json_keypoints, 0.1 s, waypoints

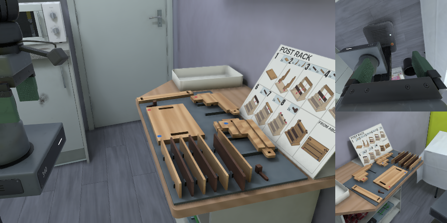R 239 -206 262, 0 0 -100, 0 -100 0, 94. Base. Camera 482 -705 457, 9 90 -42, 99 -11 -2
{"arm": {"points": [238.6, -206.2, 381.8, 238.6, -149.2, 261.8, 238.6, -263.2, 261.8]}, "base": [0.0, 0.0, 0.000]}

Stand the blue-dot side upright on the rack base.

{}
